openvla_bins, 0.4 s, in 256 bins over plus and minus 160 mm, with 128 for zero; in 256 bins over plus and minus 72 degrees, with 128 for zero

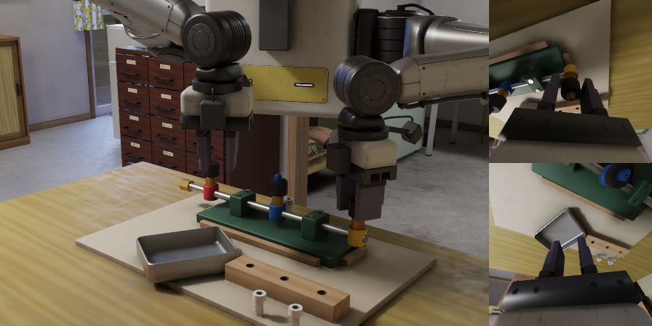R -38 -4 910, 0 96 29, 99 4 -12, 26. L 162 61 900, 0 96 29, 40 27 -88, 37. Base. Camera 417, 0 -96 -29

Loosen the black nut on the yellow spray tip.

128 128 128 128 128 128 70 128 128 128 128 128 128 0 128 128 128
